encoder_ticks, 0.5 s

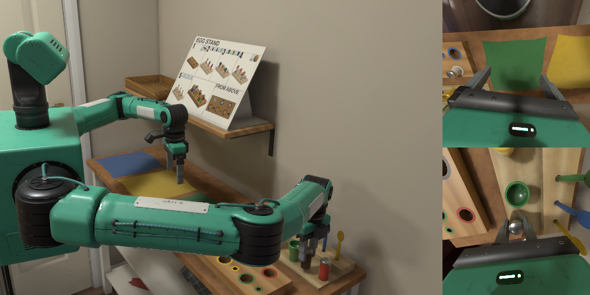R joints 88 31 -98 69 -89 81 -64, 729 -225 67, 0 0 -100, 98 22 0, 29. L joints 87 51 -80 125 93 -97 75, 460 199 178, 0 0 -100, 0 100 0, 110. Torso joints 592. Base. Camera 116 -977 741, 38 86 -35, 92 -39 3
3047,2396,936,2831,1038,2967,1317,29,3036,2625,1138,3473,3102,941,2897,110,592,0,0,2048

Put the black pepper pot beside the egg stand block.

3094,2419,953,2922,1057,3019,1381,23,3036,2625,1138,3474,3102,941,2897,110,592,0,0,2048
